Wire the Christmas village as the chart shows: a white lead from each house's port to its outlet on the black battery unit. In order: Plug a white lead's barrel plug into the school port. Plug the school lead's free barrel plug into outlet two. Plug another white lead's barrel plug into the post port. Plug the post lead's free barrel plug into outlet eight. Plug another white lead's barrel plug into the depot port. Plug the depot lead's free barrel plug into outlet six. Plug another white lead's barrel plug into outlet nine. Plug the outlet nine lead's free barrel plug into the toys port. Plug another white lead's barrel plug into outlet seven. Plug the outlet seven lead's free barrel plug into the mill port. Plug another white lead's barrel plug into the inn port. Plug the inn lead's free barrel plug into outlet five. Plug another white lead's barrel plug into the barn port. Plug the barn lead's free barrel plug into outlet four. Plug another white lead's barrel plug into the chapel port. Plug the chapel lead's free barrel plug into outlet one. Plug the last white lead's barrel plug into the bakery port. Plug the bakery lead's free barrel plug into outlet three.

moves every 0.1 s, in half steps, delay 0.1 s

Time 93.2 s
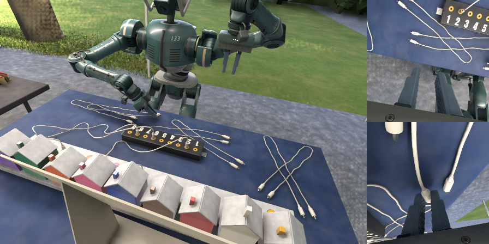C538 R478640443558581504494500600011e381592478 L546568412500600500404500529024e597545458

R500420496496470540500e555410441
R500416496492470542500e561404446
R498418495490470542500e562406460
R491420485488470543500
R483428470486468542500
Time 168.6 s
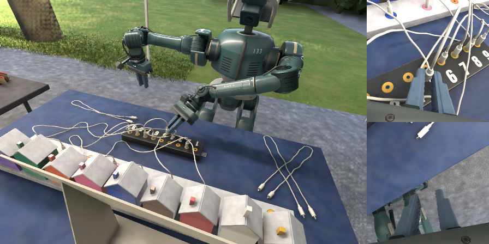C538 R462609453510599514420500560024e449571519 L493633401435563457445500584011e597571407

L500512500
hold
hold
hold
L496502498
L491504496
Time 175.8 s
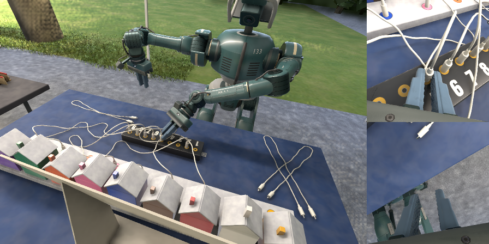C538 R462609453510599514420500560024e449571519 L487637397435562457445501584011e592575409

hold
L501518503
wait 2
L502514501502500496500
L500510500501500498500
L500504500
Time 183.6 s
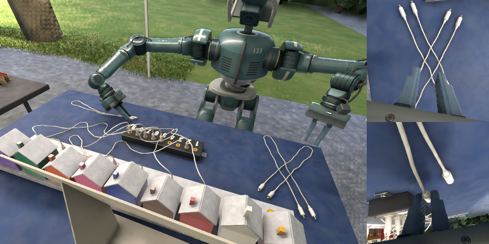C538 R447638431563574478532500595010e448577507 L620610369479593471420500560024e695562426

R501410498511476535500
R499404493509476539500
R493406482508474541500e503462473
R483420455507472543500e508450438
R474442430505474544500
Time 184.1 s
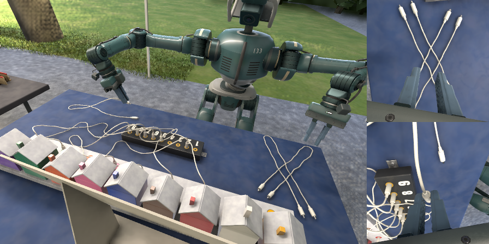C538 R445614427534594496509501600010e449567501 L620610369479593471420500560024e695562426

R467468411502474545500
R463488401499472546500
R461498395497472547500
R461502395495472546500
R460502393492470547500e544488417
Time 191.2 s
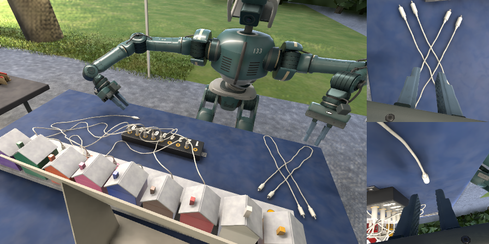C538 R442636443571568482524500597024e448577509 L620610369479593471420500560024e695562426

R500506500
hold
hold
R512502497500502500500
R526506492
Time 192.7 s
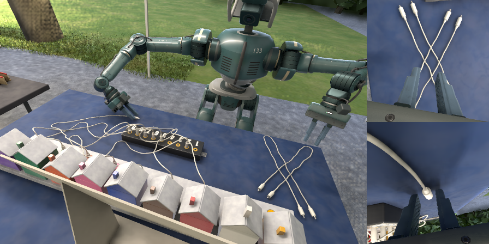C538 R452647439571568481526500596024e448578510 L620610369479593471420500560024e695562426

hold
hold
hold
R500504500
R500506500
R500500500
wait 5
R500500500500500500476
R503500499
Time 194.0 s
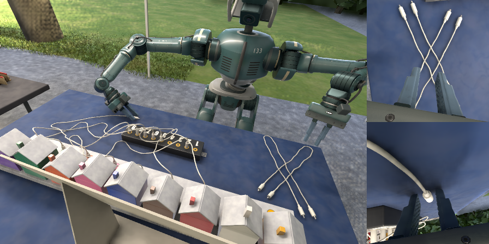C538 R452647439571568480527500596024e448579510 L620610369479593471420500560024e695562426

hold
R502498501
R500486500
R500472500501498503500
R501458498501492512500
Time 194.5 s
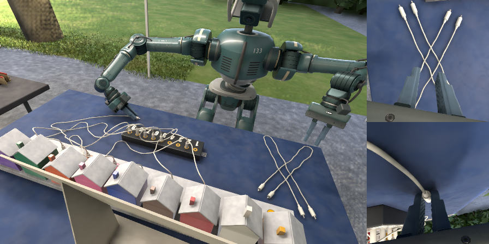C538 R452645439571568481526500596011e448578511 L620610369479593471420500560024e695562426

R500444500504482519500
R500426500507472529500
R501414498506466536500
R504408495503464538500
R511412490500466539500
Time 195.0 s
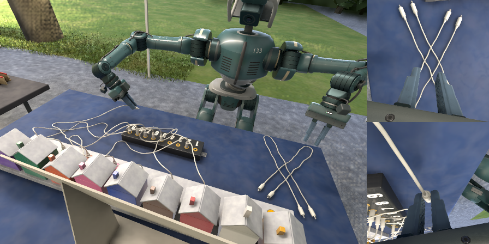C538 R453626439553584497504501600011e448573512 L620610369479593471420500560024e695562426

R524420476498466539500
R538436458498466539500e502462455
R551460444494464539500e505460445
R560482435489464539500e508464442
R565496433487464538500
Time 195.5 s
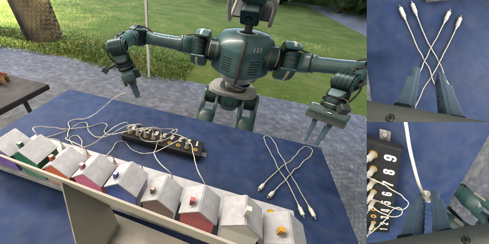C538 R462610429518598505472500596011e449564500 L620610369479593471420500560024e695562426

R565498433485466535500
R563500432483466534500
R563500432481466533500
R563500432477464531500
R562500434475464531500e524478445
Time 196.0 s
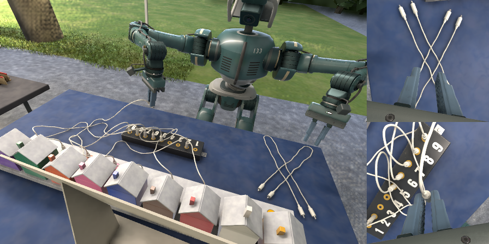C538 R480609411485598490442499582011e454558482 L620610369479593471420500560024e695562426

R562506434474466530500e526480446
R560514435470466528500e526488450
R551538444469464526500e517508462
R541558457468466523500
R525570474470468519500
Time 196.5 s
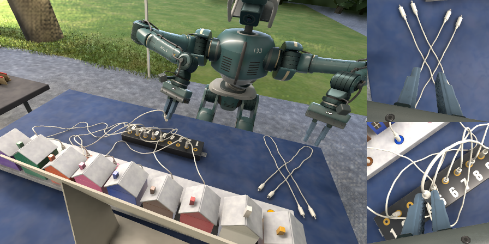C538 R496615394468585457419499559011e460557470 L620610369479593471420500560024e695562426

R509568489474474515500
R501556498485484509500
R499540502494494504500
R500522500
hold
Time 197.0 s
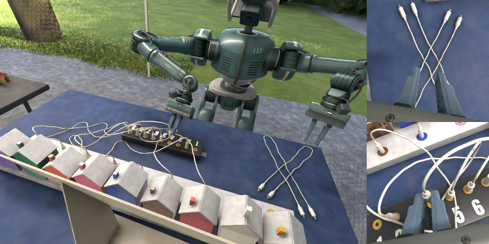C538 R499630392469573439411500545011e459565469 L620610369479593471420500560024e695562426

hold
hold
R498506504
R498514504
R500520504e502504496
R500518500
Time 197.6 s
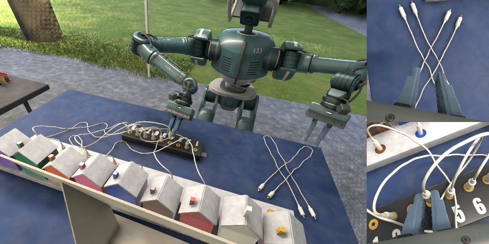C538 R498632392469573439411500545011e459566469 L620610369479593471420500560024e695562426

R500516500
R499516502
R499516502
R499516502503500499500
R500518504
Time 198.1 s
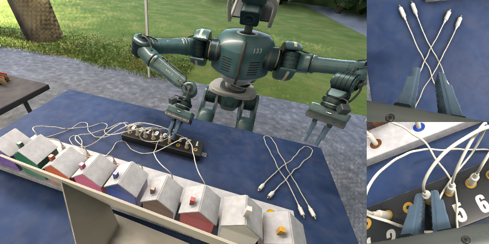C538 R498636392469573439411500545011e459568468 L620610369479593471420500560024e695562426

R500520504505500498500
R500522504
R500522504
R499524506
hold
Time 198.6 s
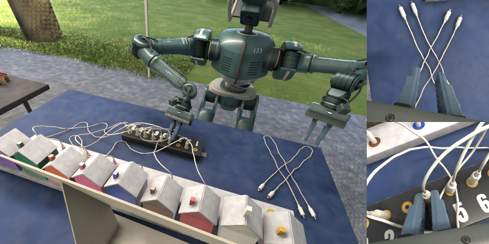C538 R499638392469573439411500545011e459569468 L620610369479593471420500560024e695562426

R499518506
hold
R500512504
R499508502503500499500
R499502502
R500498500500500500500
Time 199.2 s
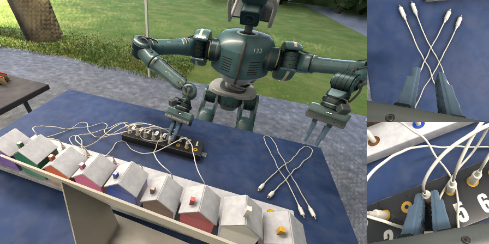C538 R498638392469573439410500545011e459569468 L620610369479593471420500560024e695563426

hold
hold
R500498500500500500513 L495502496503486497500
R501494503 L491506490510472493500
R506478516e499484506 L488508484517462492500
R514458528e497474512 L485508480521454492500
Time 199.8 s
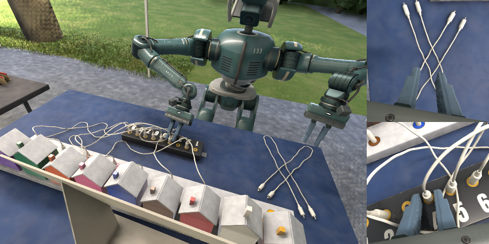C538 R499637393470573439411500545024e459568469 L618611368486595474412500548024e689560420

R520434535508500497500e496464518 L485510480523448493500
R516420533517500490500e498452525 L483510479523448493500
R504416530531502483500 L483510479521448496500
R488418527542502479500 L483508479522448499500
R460436530548500475500 L485510480523448502500
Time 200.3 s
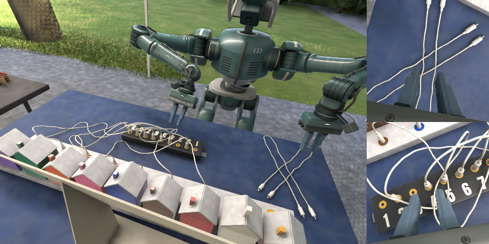C538 R501617402475584452411499545024e457556477 L614613362500600491400500502024e674556410

R437458533548500475500 L483512479523450503500
R429478532533500480500 L483512479522450505500e464504482
R431492528517500490500 L485512480520448509500e470504484
R445498521508500497500 L486512483519450511500
R461498513 L486516483518450513500
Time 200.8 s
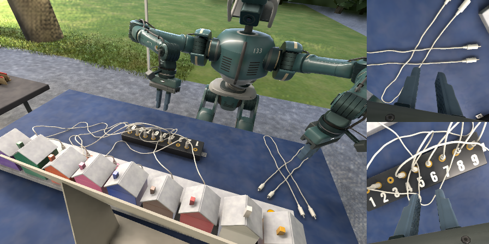C538 R485609410490597480411500545024e453558488 L609616357494599512411500455024e665558404

R480500506 L487518481518450514500
L486518483517448516500
L486518483516448518500
L487518485513448519500
L487520485511450520500e523514508
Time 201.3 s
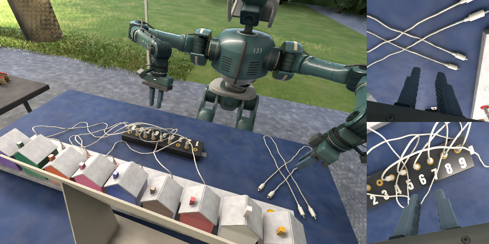C538 R481609411490598480411500545024e452559489 L606621352472594520443500418024e665565403

L488522488508450521500e529516509
L488522488507450523500e540520518
L490524489505448522500
L491524491503448523500
L490522493500450524500
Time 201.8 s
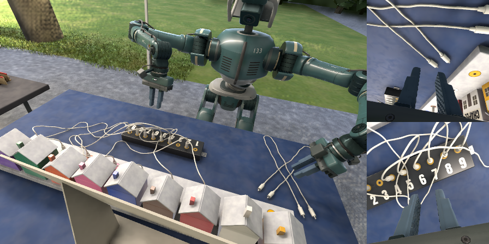C538 R481609411490597480411500545024e452559489 L602627349447584507487500401024e675569407

L492526492498448523500
L492526494497450523500
L493524497495454522500
L493520495495462517500
L493522495495476511500
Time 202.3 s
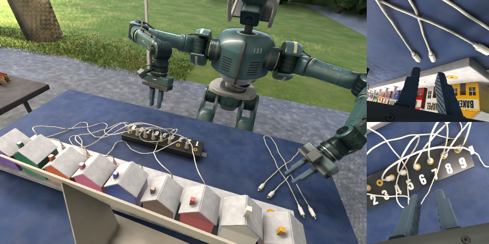C538 R481609411490597480411500545024e452559489 L600634348434571477533500405024e685573414

L493526497498488505500e498500499
L496518498
hold
L500500500500500500500
hold
L498502499500500500505
L487504494
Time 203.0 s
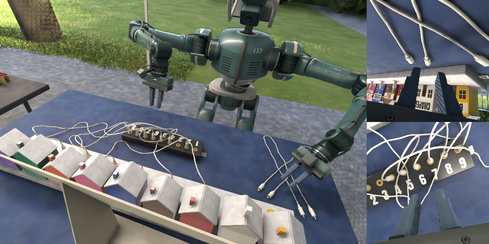C538 R481609411490597480411500545024e452559489 L598638347433568470541500409024e685574414

L474508490
L463512486
L457518483
L463522484
L474526489
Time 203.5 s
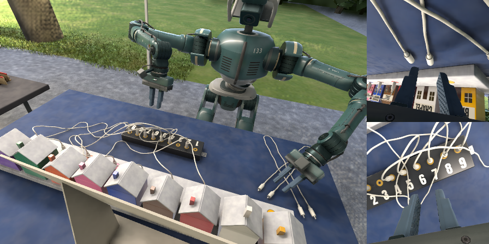C538 R481609411490597480411500545024e452559489 L590641344433568470541500409029e676576408

L485524494
L495524498
L498520499
L500516500
L500510500
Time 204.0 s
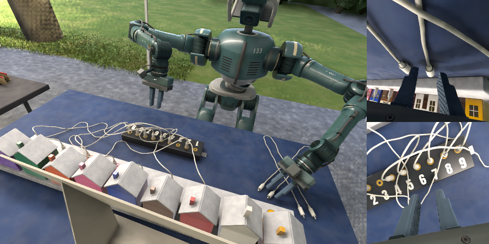C538 R481609411490597480411500545024e452559489 L587648343433568470541500409029e674579406

L502508501
hold
hold
L502502501500500500471
L504500502
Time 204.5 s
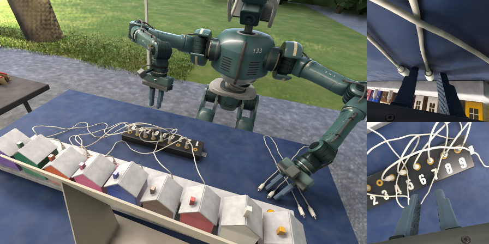C538 R481609411490597480411500545024e452559489 L587648343433568470540500409023e674580406

hold
L503498499
L500486500
L500474500501502498500
L500472500504512491500
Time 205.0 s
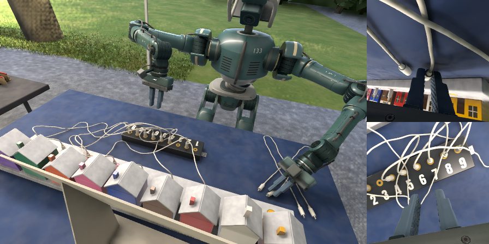C538 R481609411490597480411500545024e452559489 L588646343433568471540500408011e675578407

L498474499505524483500
L497470501506536476500
L497464501506542472500e453476477
L498460499505544469500e440468473
L496462498503544469500e431466474
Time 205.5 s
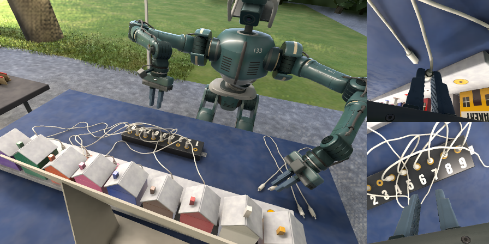C538 R481609411490597480411500545024e452559489 L587637343445583494508499400011e665573402

L494462499501544468500e427474476
L492464499499544469500e425474482
L488466497494544469500
L483468495492544468500
L475472491490544469500
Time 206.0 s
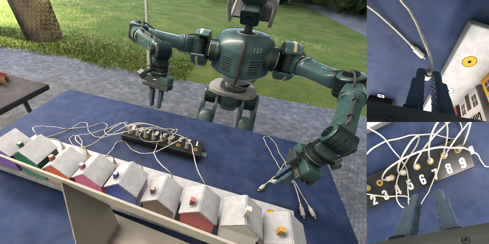C538 R481609411490597480411499545024e452558489 L585627342472596509467500406011e644566397

L472478490486544472500
L470484489484544473500
L468486488482544472500
L465492489481544474500
L464494488479544478500
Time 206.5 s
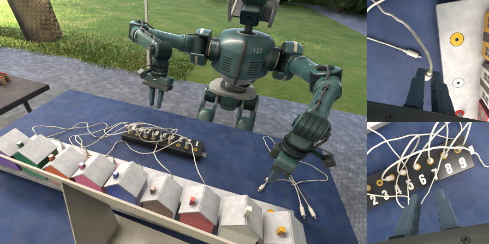C538 R481609411490597480411500545024e452558489 L576623339500600500431500428011e622564398

L464498486476544481500
L464500486475544482500e475484511
L466500487474544484500e485478509
L464500488472544485500
L464502486470544489500
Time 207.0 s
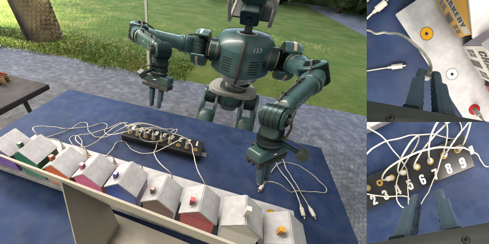C538 R481609411490597480411500545024e452558489 L567623335511596474407500462011e616560400

L466504487471544491500
L469504486470544493500
L466508487469544495500
L468514488470544500500
L472520490471544502500e535508491
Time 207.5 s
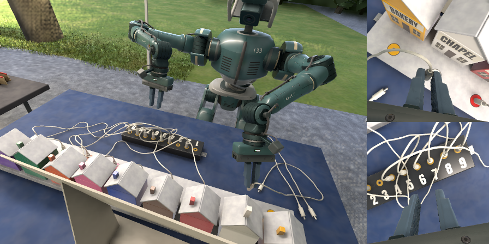C538 R481609411490597480411500545024e452558489 L558625332499584445400501504011e620557400

L479524493472540503500e540518489
R500500500 L486526496479534504500e540524489
L494528499488522503500e526522492
L498530499495508502500e509520495
L498520499
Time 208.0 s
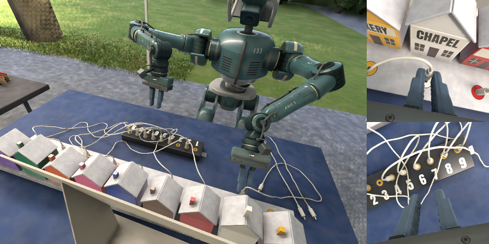C538 R481609411490597480411500545024e452559489 L554632331481573435404500529011e627562398

hold
hold
hold
hold
L498506499
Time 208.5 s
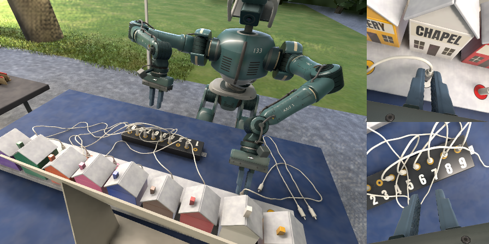C538 R481609411490597480411500545024e452558489 L554633331481573435404500528011e627563398

L496512498
L496518498
L498518499
L500518500
L500516500
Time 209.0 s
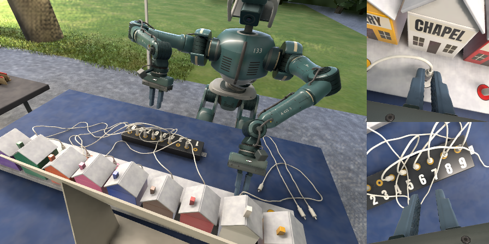C538 R481609411490597480411500545024e452558489 L554637331481573435404500528011e626566397

L499516502
L501516503
L504520502503500499500
L503522503505500498500
L503524503
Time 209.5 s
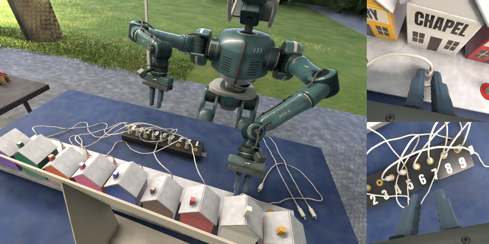C538 R481609411490597480411500545024e452558489 L553639331480573434404500529011e625567397

L503528503
L503528503505500498500
L503526503
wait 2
L503516503
L502508501503500499500
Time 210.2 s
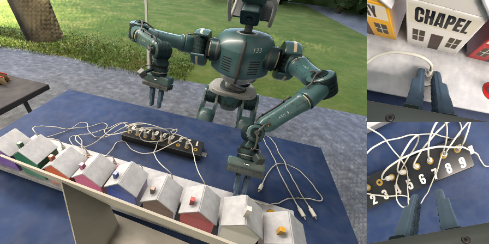C538 R481609411490597480411500545024e452559489 L553641331480573434404500529011e625568397

L502502501
L503496499500500500500
hold
L501494498
hold
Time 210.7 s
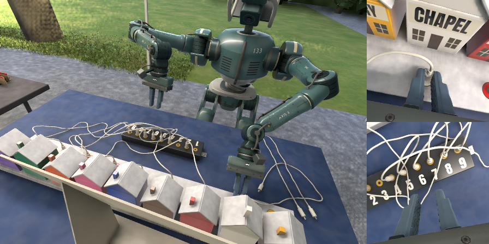C538 R481609411490598480411500545024e452559489 L553641331480573435404500529011e625568397

hold
L500500500500500500500
hold
hold
hold
